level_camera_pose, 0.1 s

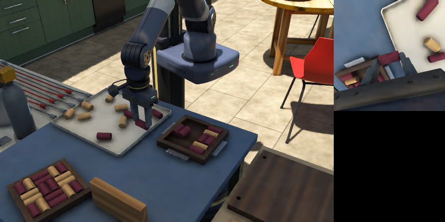R -99 597 839, 1 100 -1, -76 1 65, 47. Base. Camera 692, -2 56 83, 100 3 0
R475649460501600499424501565047 B500500500

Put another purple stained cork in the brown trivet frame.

R487650457502600500421501561042
